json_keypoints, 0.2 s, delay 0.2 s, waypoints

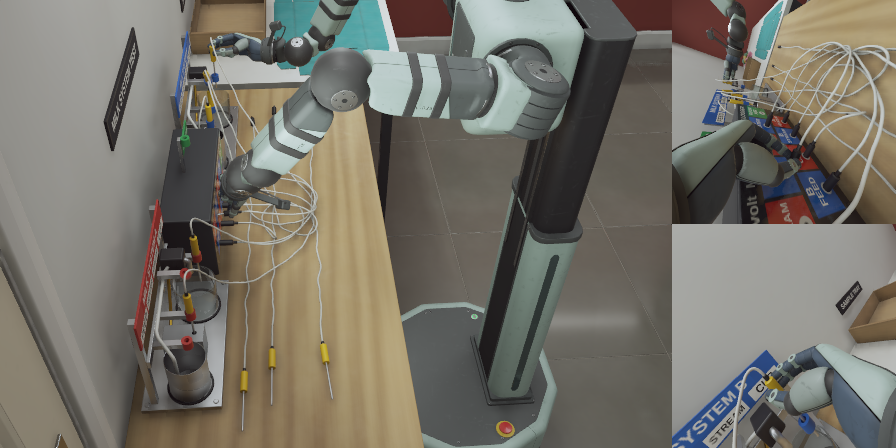R 618 -424 193, 89 46 -2, 46 -89 -1, 11, tips 13 27 104, 20 50 106, 6 50 105, -9 36 47. L 569 56 100, 32 0 -95, -3 100 -1, 0, tips 16 -34 103, 13 -52 106, 6 -36 55, -8 -32 49. Base. Camera 437 1113 1039, -6 -73 -68, -100 7 1
{"right": {"points": [511.4, -479.4, 195.9, 610.9, -410.6, 193.5, 624.9, -437.8, 193.1], "thumb": [12.6, 26.9, 104.4], "index": [20.3, 50.0, 105.8], "middle": [5.8, 50.3, 105.2], "ring": [-8.5, 35.9, 46.8]}, "left": {"points": [529.9, 56.2, 213.7, 568.5, 65.9, 100.1, 569.0, 46.0, 100.3], "thumb": [16.0, -33.7, 103.4], "index": [12.9, -51.5, 105.8], "middle": [5.7, -36.5, 55.0], "ring": [-8.1, -31.7, 49.1]}, "base": [0.0, 0.0, 0.000]}

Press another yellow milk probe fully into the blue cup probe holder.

{"right": {"points": [513.3, -479.4, 200.2, 610.8, -406.8, 197.3, 629.0, -441.9, 197.2], "thumb": [13.3, 22.3, 104.4], "index": [20.3, 54.4, 105.8], "middle": [5.9, 55.4, 105.1], "ring": [-8.5, 35.9, 46.7]}, "left": {"points": [531.7, 56.5, 214.1, 571.0, 66.5, 100.8, 571.7, 46.6, 101.0], "thumb": [15.0, -46.3, 98.8], "index": [14.9, -38.9, 101.5], "middle": [5.6, -36.4, 55.3], "ring": [-8.1, -31.6, 49.1]}, "base": [0.1, 0.0, -0.001]}
